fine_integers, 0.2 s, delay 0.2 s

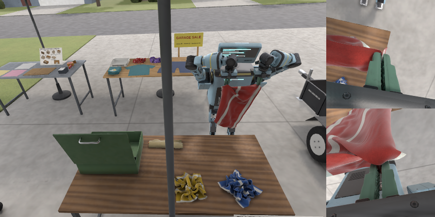R 329 -120 537, -16 -1 -99, 1 -100 1, 6. L 328 122 541, -15 1 -99, 1 100 0, 2. Base. Camera 1730 -520 1265, -83 -6 -56, -4 100 -5
32852,-12002,53741,31230,108,-2511,595,32822,12237,54074,-123,-29939,-69,246,0,0,0

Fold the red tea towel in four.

33116,-12176,49697,31275,79,-2268,390,33095,12310,49936,-122,-30061,-93,0,-1,-2,0
